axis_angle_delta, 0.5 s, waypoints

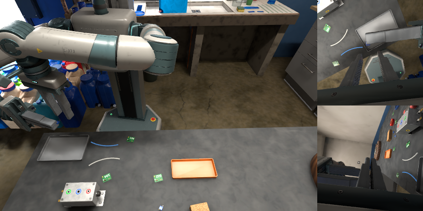R 617 17 177, 17 98 0, 0 0 -100, 4. L 570 34 186, 0 0 -100, -17 -99 0, 40. Base. Camera 907 424 624, -69 -12 -71, -16 99 -1

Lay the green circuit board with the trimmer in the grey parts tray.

right position: -0.7 -2.8 1.1; rotation: -0.20 -0.98 -0.01 11.9; gripper: 0.0
left position: -0.7 8.5 -1.4; rotation: -0.01 0.00 1.00 31.1
base: 0.0 0.0 0.0
